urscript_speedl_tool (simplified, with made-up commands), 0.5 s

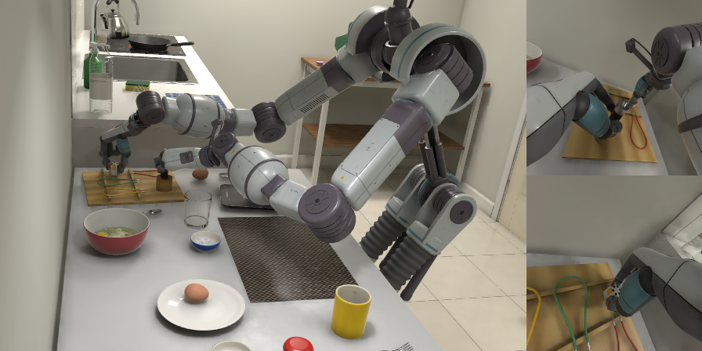R -416 763 1852, 0 100 0, -92 0 39, 13, tips 21 35 153, 23 81 154, 9 55 80. L -240 714 1777, -44 57 69, 85 0 53, 7, tips 22 -37 153, 25 -74 155, 9 -56 79. Base. Camera 808, 4 37 93, 99 -11 0

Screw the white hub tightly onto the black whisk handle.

right: speedl(in_tool([0.000, -0.032, -0.155, 0.00, 0.00, -0.44]), a=5)
right: rq_move(255)
right: set_thumb([0.000, 0.000, 0.000])
right: set_index([0.000, 0.000, 0.000])
right: set_middle([0.000, 0.002, -0.003])
left: speedl(in_tool([0.000, 0.000, 0.000, 0.00, 0.00, 0.00]), a=5)
left: rq_move(255)
left: set_thumb([0.000, 0.000, 0.000])
left: set_index([0.000, 0.000, 0.000])
left: set_middle([0.000, 0.000, 0.000])
set_base([0.000, 0.000, 0.000])
